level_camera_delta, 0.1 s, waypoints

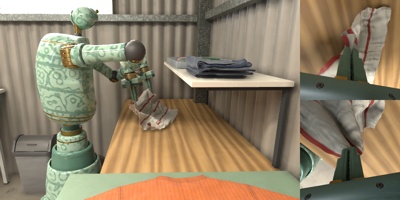R -84 294 1249, 18 98 -3, 87 -18 -46, 2. L -1 293 1589, 28 96 -5, 86 -27 -42, 2. Base. Camera 1229, 0 23 97, 100 0 0

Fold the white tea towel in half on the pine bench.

R516465478498496499503 L494465487498497500498 B500501500
